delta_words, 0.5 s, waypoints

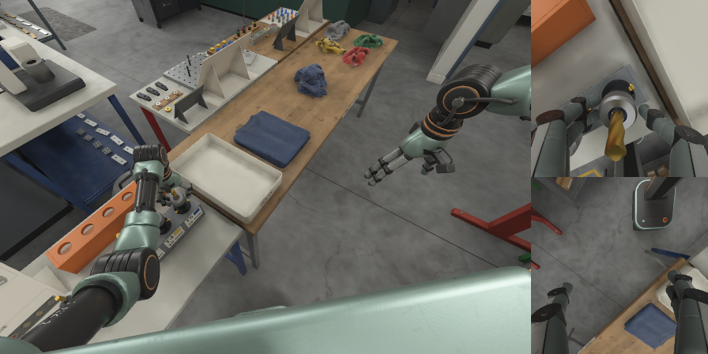R 337 456 326, 0 100 0, -99 0 -16, 126, tips 0 -75 146, 12 74 147, -12 74 147. L -323 711 401, -1 100 0, 94 1 35, 51, tips 0 35 146, 12 -33 146, -12 -34 147. Base. Camera 875, 0 82 57, 100 0 0

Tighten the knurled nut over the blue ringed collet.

R right 0 tipaway 0i500500500m500500500 L left 1 away 1 ccw 60 close 9t500495500i500505500m500505500 B500500500
